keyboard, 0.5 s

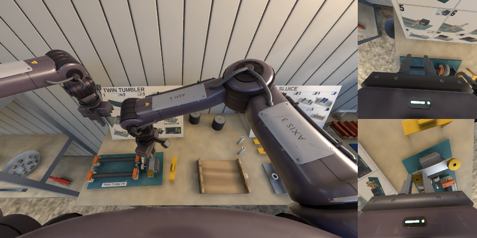R -124 530 237, 1 100 0, -27 0 -96, 25. L -339 450 347, 0 100 0, 100 0 4, 30. Base. Head 0 50. Camera 625, 0 77 64, 100 0 0

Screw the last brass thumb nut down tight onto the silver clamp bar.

R> e37 x25
